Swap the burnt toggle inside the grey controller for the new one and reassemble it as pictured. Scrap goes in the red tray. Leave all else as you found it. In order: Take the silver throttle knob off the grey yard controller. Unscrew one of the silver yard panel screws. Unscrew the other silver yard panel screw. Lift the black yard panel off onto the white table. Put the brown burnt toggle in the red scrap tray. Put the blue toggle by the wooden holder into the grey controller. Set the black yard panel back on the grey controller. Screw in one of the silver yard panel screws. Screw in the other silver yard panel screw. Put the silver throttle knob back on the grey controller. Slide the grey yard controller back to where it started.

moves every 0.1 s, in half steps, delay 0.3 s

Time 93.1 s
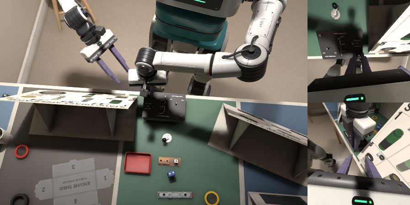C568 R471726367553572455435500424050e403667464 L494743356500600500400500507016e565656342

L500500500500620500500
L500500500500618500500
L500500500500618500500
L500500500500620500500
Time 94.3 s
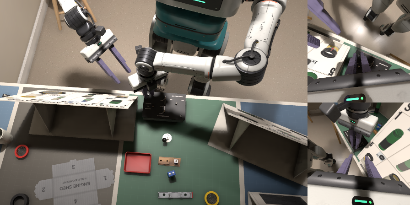C568 R471726367553572455435500424050e403667465 L494743356500600500593500537016e566661342

L500500500500620500500
L500500500500620500500e496498501
L500500500498616500500
L500500500498610500484
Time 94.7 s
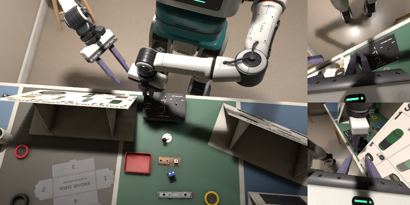C568 R471726367553572455435500424050e403667465 L494743356499600500587501450016e566662341

L500500500500586500500
L500500500500556500500
L500500500500528500500
hold
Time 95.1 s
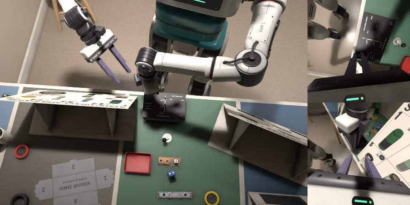C568 R471726367553572455435500424050e403667465 L494743356500600500521500402016e566662341

hold
hold
hold
L500500500500480500500
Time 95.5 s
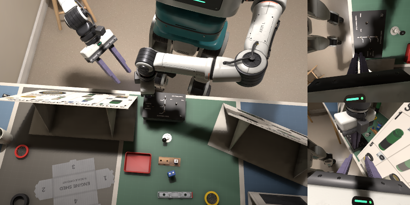C568 R471726367553572455435500424050e403667465 L494743356500600500502500400007e566662341

L500500500500456500500
L500500500500426500500
L500500500500402500500
L500500500500388500500
L500500500500382500500
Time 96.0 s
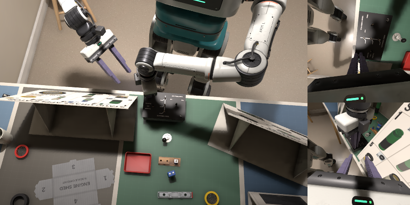C568 R471726367553572455435500424050e403667465 L494743356500600500525500403007e566662341

L500500500500380500500e498490502
L500500500500380500500
L500500500500382500500
L500500500502382500500
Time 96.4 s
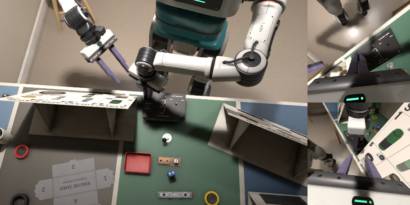C568 R471726367553572455435500424050e403667465 L494743356500600500589500455007e566662341

L500500500502380500500
L500500500500380500500
L500500500500382500500
L500500500500382500500
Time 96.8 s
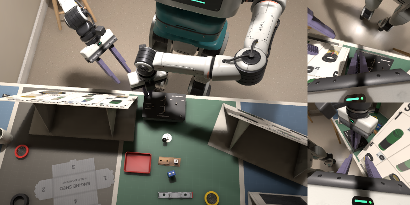C568 R471726367553572455435500424050e403668465 L494743356500600500591500542007e566660342

L500500500500380500500
L500500500500380500500
L500500500500382500500
L500500500500382500500e498486502
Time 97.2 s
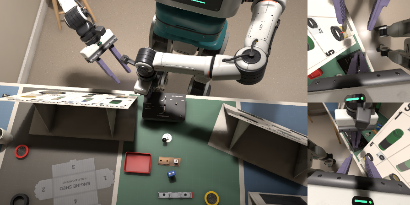C568 R471726367553572455435500424050e403668465 L494743356500600500524500597007e566659342

L500500500500380500500
L500500500500380500500
L500500500500382500500
L500500500500382500500
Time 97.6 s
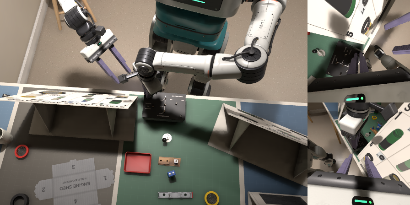C568 R471726367553572455435500424050e403667465 L494743356500600500439500579007e565658342

L500500500500380500500
L500500500500380500500
L500500500500384500500
L500500500500390500510
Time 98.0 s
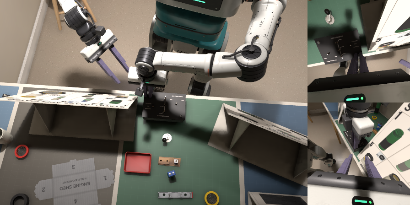C568 R471726367553572455435500424050e403667465 L494743356500600500401500513007e565656342

L500500500500414500509
L500500500500446500500
L500502500500490500500
L500500500500532500500
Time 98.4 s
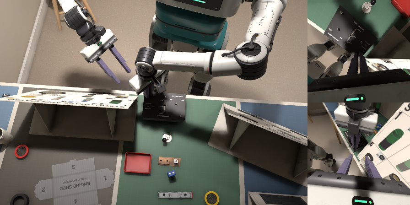C568 R471726367553572455435500424050e403667465 L494743356500600500426500432007e565654343

L500500500500572500500
L500500500500602500500
L500500500500614500500
L500500500500618500500
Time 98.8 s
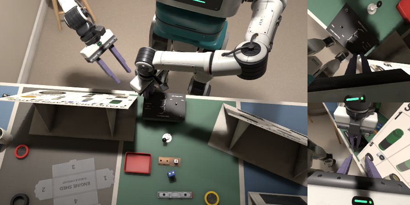C568 R471726367553572455435500424050e403667465 L494743356500600500430499429016e564654343

L500500500500618498500e500504500
L500500500500618500500
L500500500500620500500
L500500500500620500500
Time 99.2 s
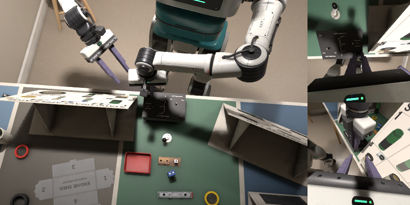C568 R471726367553572455435500424050e403667465 L494743356500600500400500507016e565656342

L500500500500620500500
L500500500500618500500
L500500500500618500500
L500500500500620500500
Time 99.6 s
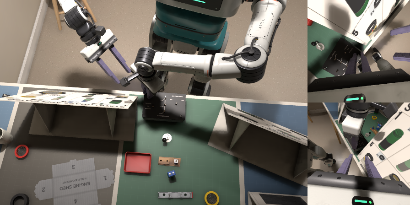C568 R471726367553572455435500424050e403667465 L494743356500600500443500582016e565657342

L500500500500620500500
L500500500500618500500
L500500500500618500500
L500500500500620500500
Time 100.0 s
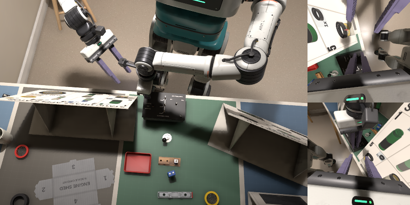C568 R471726367553572455435500424050e403667465 L494743356500600500529500596016e565659342

L500500500500620500500e500498500
L500500500500618500500
L500500500500618500500
L500500500500620498500
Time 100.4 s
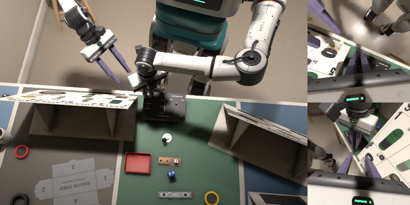C568 R471726367553572455435500424050e403667465 L494743356500600500593500537016e566661342

L500500500500620500500
L500500500500618500500
L500502500500616500500
L500502500500610500484
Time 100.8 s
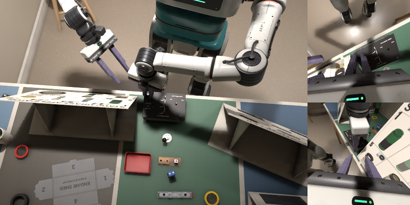C568 R471726367553572455435500424050e403667465 L494743356500600500587500450016e566661341

L500500500500586500500
L500498500498556500500
L500500500498528500500
L500500500500510500500
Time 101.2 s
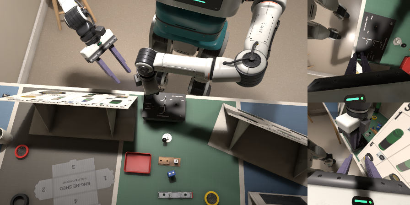C568 R471726367553572455435500424050e403667465 L494743356500600500521500402016e566662341

hold
hold
hold
hold
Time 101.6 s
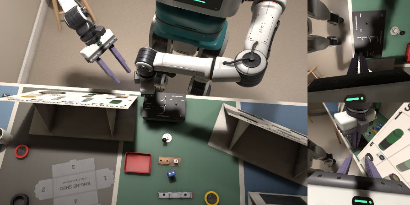C568 R471726367553572455435500424050e403667465 L494743356500600500502500400007e566662341

L500500500500480500500
L500500500500456500500
L500500500500426500500
L500500500500402500500
L500500500500388500500e498488502
L500500500500382500500
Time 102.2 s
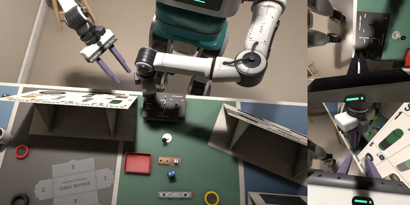C568 R471726367553572455435500424050e403667465 L494743356500600500513500401007e566662341

L500500500500380500500
L500500500500380500500
L500500500500382500500
L500500500500382500500
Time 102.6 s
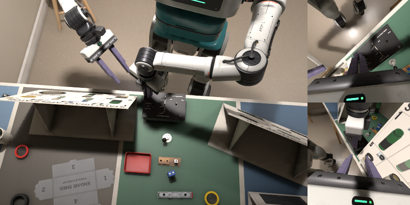C568 R471726367553572455435500424050e403668465 L494743356500600500584500445007e566661342

L500500500500380500500
L500500500500380500500
L500500500500382500500
L500500500500382500500
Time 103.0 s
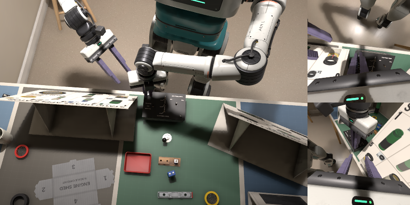C568 R471726367553572455435500424050e403667465 L494743356500600500595500531007e566660342

L500500500500380500500
L500500500500380500500
L500500500500380500500
L500500500500382500500
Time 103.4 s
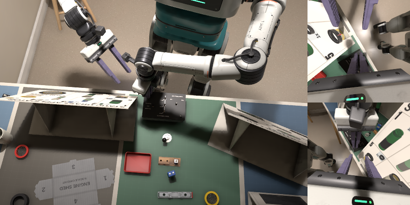C568 R471726367553572455435500424050e403667465 L494743356500600500535500594007e565659342

L500500500500382500500
L500500500498380500500
L500500500498380500500e500482502
L500500500500382500500
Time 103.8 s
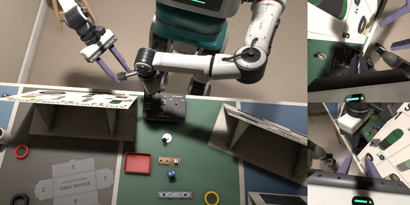C568 R471726367553572455435500424050e403668465 L494743356500600501448500586007e565658342

L500500500500382500500
L500500500500382500500
L500500500500382500500
L500500500500390500500
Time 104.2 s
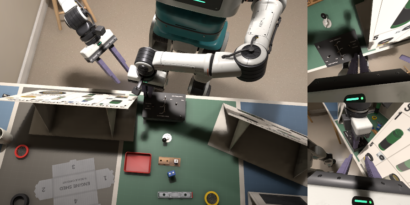C568 R471726367553572455435500424050e403667465 L494743356500600500401500513007e565655342

L500500500500414500500
L500500500500444500500
L500500500500472500500
hold
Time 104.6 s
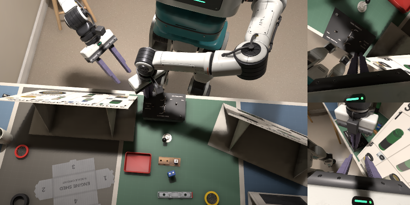C568 R471726367553572455435500424050e403667464 L494743356500600500426500432007e564654343

L500500500500498500500
hold
hold
L500500500500500500513
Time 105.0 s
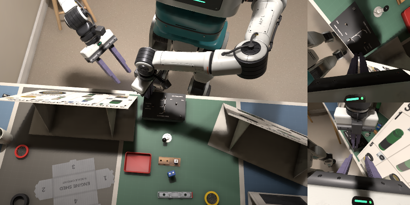C568 R471726367553572455435500424050e403667464 L494743356500600500447500415007e564653343

hold
hold
hold
hold
hold
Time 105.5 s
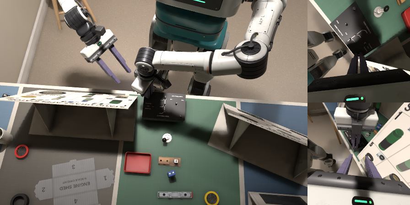C568 R471726367553572455435500424050e403667465 L493743356500600500447500415013e564653343

L500492500500526500500
L500482500500554500500
L502474498500580500500
L502472498500598500540
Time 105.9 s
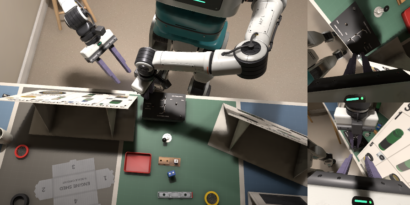C568 R471726367553572455435500424050e403667465 L494743356500600500445500416020e564653343

L507476493500608500540
L512482488500612500540
L521490481500612500540
L524496476500612500540
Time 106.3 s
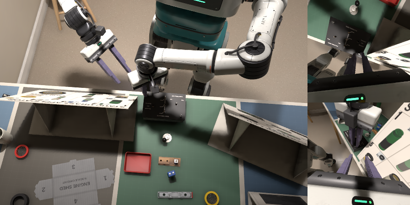C568 R471726367553572455435500424050e403667465 L494738356500600500410500456020e566652342

L527500474500612500540
L527502474500614500540
L527502474500614500524
L524502476500610500500
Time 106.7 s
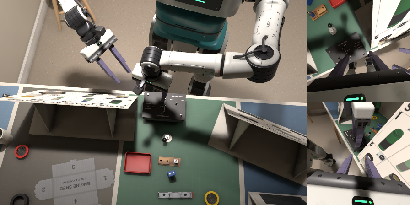C568 R471726367553572455435500424050e403667465 L499735351500600500412500548091e571653340

L519506483500598500500e515500496
L512514490498582500500e509506497
L505524495498550500500e502512498
L500532498500520500500
